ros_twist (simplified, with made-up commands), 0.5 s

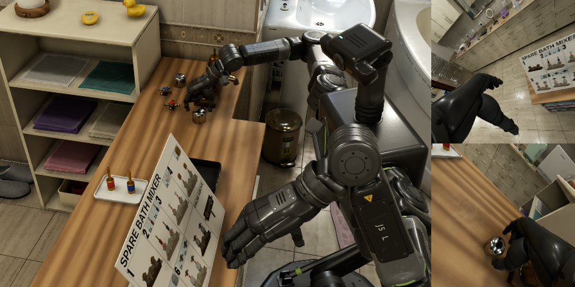R 388 -507 850, 0 0 -100, 98 -19 0, 41, tips 15 8 124, 15 85 126, 7 43 74, -10 40 66, -21 38 59. L 406 393 1215, 0 0 -100, -100 0 0, 96, tips 15 12 123, 21 -106 124, 4 -106 125, -13 -107 122, -28 -104 102. Base. Camera 579 870 1838, -14 -76 -64, -99 16 2

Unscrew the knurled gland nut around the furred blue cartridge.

right_twist: {linear: {x: -0.045, y: -0.115, z: 0.127}, angular: {x: 0.00, y: 0.00, z: 0.00}}
right_gripper: {position: 0.041}
right_thumb: {thumb_x: 0.000, thumb_y: 0.000, thumb_z: 0.000}
right_index: {index_x: 0.000, index_y: 0.000, index_z: 0.000}
right_middle: {middle_x: 0.000, middle_y: 0.000, middle_z: 0.000}
right_ring: {ring_x: 0.000, ring_y: 0.000, ring_z: 0.000}
right_little: {little_x: -0.001, little_y: 0.002, little_z: 0.002}
left_twist: {linear: {x: 0.000, y: 0.000, z: 0.000}, angular: {x: 0.00, y: 0.00, z: 0.00}}
left_gripper: {position: 0.096}
left_thumb: {thumb_x: 0.000, thumb_y: 0.000, thumb_z: 0.000}
left_index: {index_x: 0.000, index_y: 0.000, index_z: 0.000}
left_middle: {middle_x: 0.000, middle_y: 0.000, middle_z: 0.000}
left_ring: {ring_x: 0.000, ring_y: 0.000, ring_z: 0.000}
left_little: {little_x: 0.000, little_y: 0.000, little_z: 0.000}
cmd_vel: {linear: {x: 0.000, y: 0.000}, angular: {z: 0.000}}
